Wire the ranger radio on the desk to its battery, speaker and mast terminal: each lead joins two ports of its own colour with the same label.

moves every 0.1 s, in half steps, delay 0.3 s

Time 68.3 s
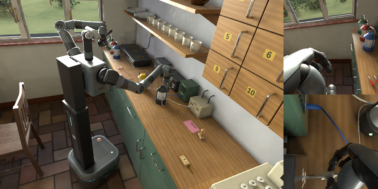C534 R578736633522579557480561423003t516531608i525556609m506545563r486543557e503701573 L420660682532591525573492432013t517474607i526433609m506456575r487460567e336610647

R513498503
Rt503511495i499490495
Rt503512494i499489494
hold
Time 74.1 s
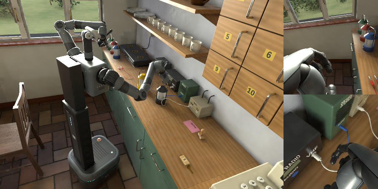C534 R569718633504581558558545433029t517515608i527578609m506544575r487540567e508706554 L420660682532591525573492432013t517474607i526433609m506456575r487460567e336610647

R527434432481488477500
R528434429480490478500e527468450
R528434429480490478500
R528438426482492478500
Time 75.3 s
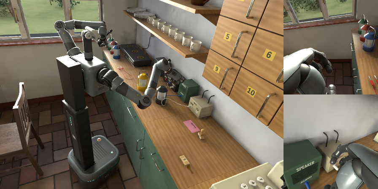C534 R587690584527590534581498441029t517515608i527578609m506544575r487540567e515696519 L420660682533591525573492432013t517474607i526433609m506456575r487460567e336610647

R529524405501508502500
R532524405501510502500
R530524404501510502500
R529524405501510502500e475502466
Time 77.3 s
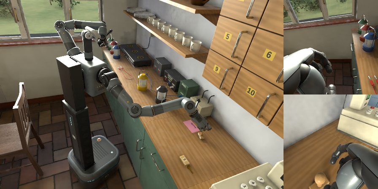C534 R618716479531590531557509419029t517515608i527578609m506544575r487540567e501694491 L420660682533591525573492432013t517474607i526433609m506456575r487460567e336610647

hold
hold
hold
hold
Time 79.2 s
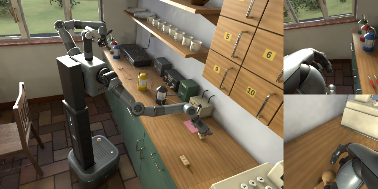C534 R623730483531590531557508418029t517515608i527578609m506544575r487540567e504697497 L420660682533591525573492432013t517474607i526433609m506456575r487460567e336610647

hold
hold
hold
R500498500
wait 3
Rt500505499i499494500
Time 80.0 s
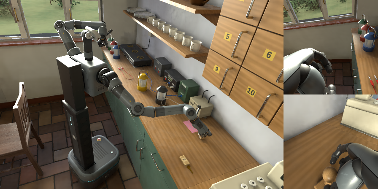C534 R623731483531590531557508418029t517515608i527578609m506544575r487540567e504697497 L420660682532591525573492432013t517474607i526433609m506456575r487460567e336610647

Rt500511499i499489500
Rt500512500i499488500
Rt500510500i499488500
Rt500504500i500499500
Rt500496499i500498498m500500499r500500499
Rt501498498i500496497m500500497r500500497
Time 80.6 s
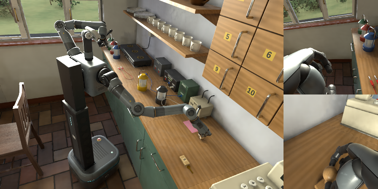C534 R623731483531590531557508418016t517523608i526568609m506544575r487540567e504697497 L420660682532591525573493432013t517474607i526433609m506456575r487460567e336610647

Rt501500498i500494497
Rt501503499m500500497r500500497
Rt501506499i500495499m500500497r500500497
Ri499494499m500500497r500500497
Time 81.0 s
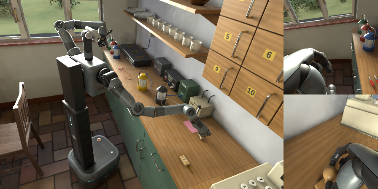C534 R623731483531590531557508418017t517522607i526566608m506544573r487540565e504697497 L420660682532591525573493432013t517474607i526433609m506456575r487460567e336610647

Rt500505499m500500497r500500497
Rm500500497r500500497
R497488505i499493497m500500497e497494490
R490470513m500500497r500501497
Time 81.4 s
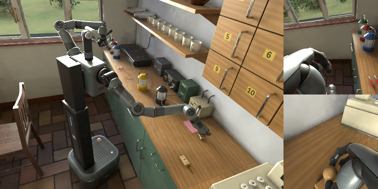C534 R623731483531590531557508418014t518524607i526566609m506544570r487540561e504697497 L420660682532591525573492432013t517474607i526433609m506456575r487460567e336610647

R479466532
R464482560m500500497
R453494579m500501498r500501499
R450498584
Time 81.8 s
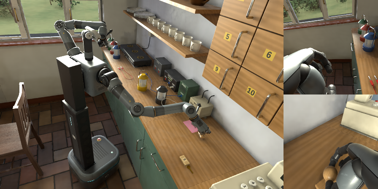C534 R621726487531590531557508418014t517524608i526566609m506544566r487541558e502697494 L420660681532591525573493432013t517474607i526433609m506456575r487460567e336610647

R450500584501500502500
R448502583e476526502
R448502585501502502500e480524503
R450502584e485524510
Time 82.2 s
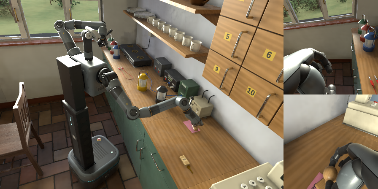C534 R612725502532590530557508418014t517524608i526566609m506545564r487542557e496703494 L420660682532591525573493432013t517474607i526433609m506456575r487460567e336610647

R450500584e488522514
R448500585e491520518
R451500586e493520521
R451500586500502500500e498518522
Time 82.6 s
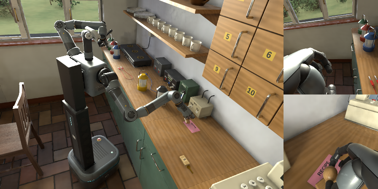C534 R600725523532590530556508417014t517524608i526566609m506545564r487542557e491710496 L420660682532591525573493432013t517474607i526433609m506456575r487460567e336610647

R455506575
R467518555
R481524533501500502500
R493524513
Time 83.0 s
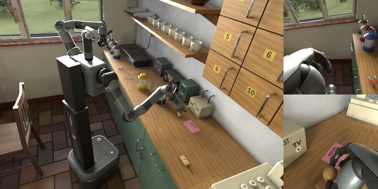C534 R590726539533590530555508417014t517524608i526566609m506545564r487542557e490714499 L420660682532591525573493432013t517474607i526433609m506456575r487460567e336610647

R498518501
R499508498
hold
hold
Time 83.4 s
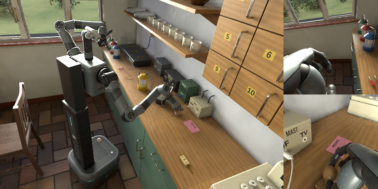C534 R587731545532590530555508417014t517525608i526566609m506545564r487542557e488716502 L420660682532591525573493432013t517474607i526433609m506456575r487460567e336610647

hold
Rt501502499i500496499
Rt499500500i500499500
Rt500499500i500501500
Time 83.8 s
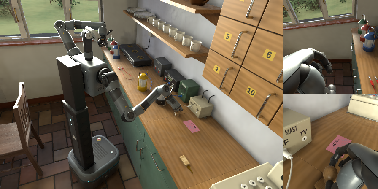C534 R587731545532590530555508417014t517525608i526566609m506545564r487542557e488717502 L420660682533591525573492432013t517474607i526433609m506456575r487460567e336610647

Rt500498500i500501500
Rt500497500i500502500
Rt500497500i500502499
Rt500491500i501510499m500499504r500499504
R500500500t501493500m500500506r500498506
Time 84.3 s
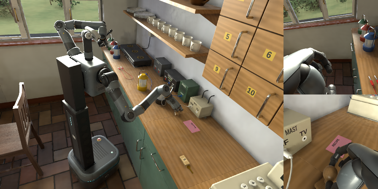C534 R587731545532590530555508417017t517523608i526568610m506545564r487542557e488717502 L420660682532591525573492432013t517474607i526433609m506456575r487460567e336610647

Rm500500506r500499507
Ri500502500m500500506r500499506
Rm500499505r500500504
R500496500m500499504
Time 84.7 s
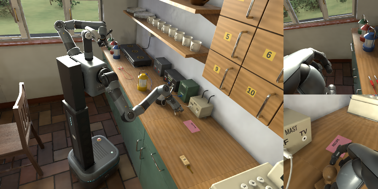C534 R587731545532590530555508417030t517515608i527578609m506545569r487540562e488717502 L420660682532591525573492432013t517474607i526433609m506456575r487460567e336610647

R500486500r500500501
R500472500m500500501
R500454500
R500434500e524482501
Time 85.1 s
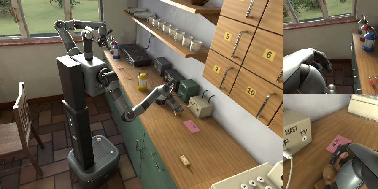C534 R587730545532590530555508417029t517515608i527578609m506544574r487540566e488716502 L420660682532591525573493432013t517474607i526433609m506456575r487460567e336610647

R500442500e523482500
R500472500
hold
hold
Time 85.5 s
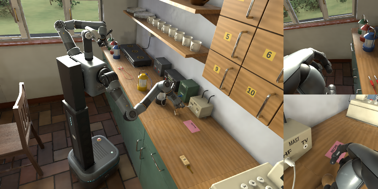C534 R587719545533590530555508417029t517515608i527578609m506544574r487540566e491714502 L420660682532591525573492432013t517474607i526433609m506456575r487460567e336610647

R500500500
R493492498t500506500i500495500
R481480492502500499500t500511500i499489500
R466468484503500497500t500503500i500498500
R453454476505500496500i500499500
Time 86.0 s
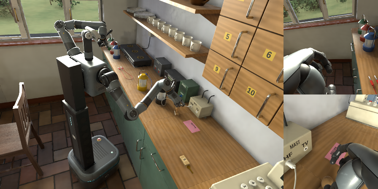C534 R587717545532590530555508417029t517515608i527578609m506544574r487540566e493713502 L420660682532591525573493432013t517474607i526433609m506456575r487460567e336610647

R446448474506500495500t500500499i500497500
R446446474506500495500t500502500
R454454478505500496500t500504500e482502484
R465466485503500497500t500504500i500498500
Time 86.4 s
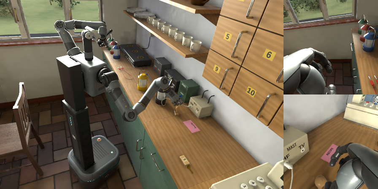C534 R578709542535588533555509417022t517520608i526573609m506544574r487540566e488715499 L420660682532591525573493432013t517474607i526433609m506456575r487460567e336610647

R478480489
Rt500501500
R500498500t500502499i500495498m500500499r500500499
Rt499500500i500499500m500500501r500500501
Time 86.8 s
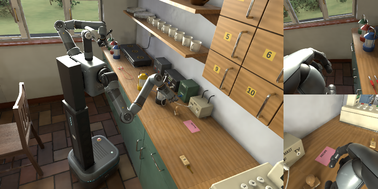C534 R569700538537585536555511417015t518524608i526567609m506544574r487540566e485715497 L420660682532591525573492432013t517474607i526433609m506456575r487460567e336610647

R500500500t500502499i500498499m500501500r500501500
R500496500t500500501i500502501m500500501r500500501 L500496500
R500486500e500486500 L500486500e500486500
R500470500i500502501e499468498 L500470500e500468500
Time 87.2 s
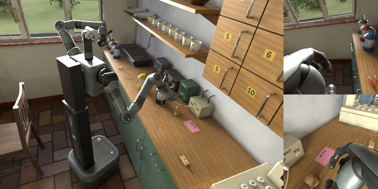C534 R569699537537586536555511417012t517526607i526565608m506544575r487540566e485715497 L420660682532591525573493432013t517474607i526433609m506456575r487460567e336610647

R500458500e500458500 L500458500e500458500
R499450498e504456502 L500450500e499458498
R500450500e506458501 L500450500e499460498
R500458500e503460500 L500458500e500460500
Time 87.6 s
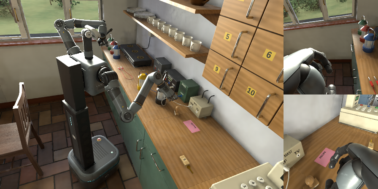C534 R569694537537586536555511417013t517526608i526566609m506544575r487540567e485709497 L420655682532591525573492432013t517474607i526433609m506456575r487460567e336604647

R500460500e500460500 L500460500e500460500
R500462500e497460500 L500462500e500460500
R500460500e498460501 L500460500e500460500
R500460500e498460501 L498460501e500460500
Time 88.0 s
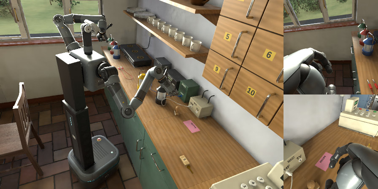C534 R569685537537586536555511417013t517526608i526567609m506544575r487540567e486702497 L420646682533591525573492432013t517474607i526433609m506456575r487460567e336597647

R500462500e497460500 L500460500e500460500
R500470500e492462496 L500468500e501460502
R500482500e492474496 L500482500e501470502
hold
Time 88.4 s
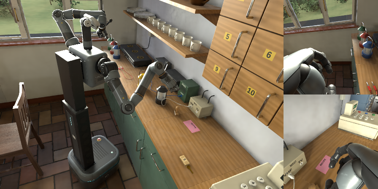C534 R569675537537586536555511417013t517526608i526567609m506544575r487540567e486691497 L420636682532591525573492432013t517474607i526433609m506456575r487460567e336586647

hold
L500500500
hold
hold
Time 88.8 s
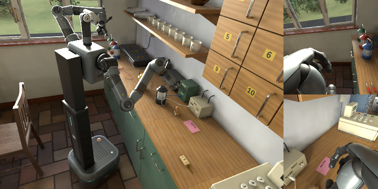C534 R569672537537586536555511417013t517526608i526567609m506544575r487540567e485688497 L420632682532591525573493432013t517474607i526433609m506456575r487460567e336582647

B500500502
B500500507
B499500514
B499500522
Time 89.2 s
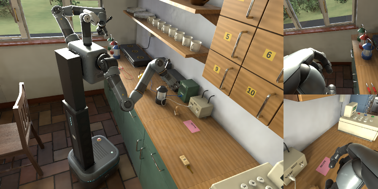C534 R569672537537586536555511417013t517526608i526567609m506544575r487540567e485688497 L420632682532591525573493432013t517474607i526433609m506456575r487460567e336582647

R497498503 L496500501 B499500529
B499500535
B498500541
R501500502 B498500547
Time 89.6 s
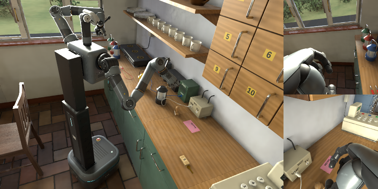C534 R570672545535586538559511420013t517526608i526567609m506544575r487540567e487688500 L414632682531591527577493436013t517474607i526433609m506456575r487460567e333582644

B498500553
B498500558
B498500563
R498498501 L497500500 B497500567
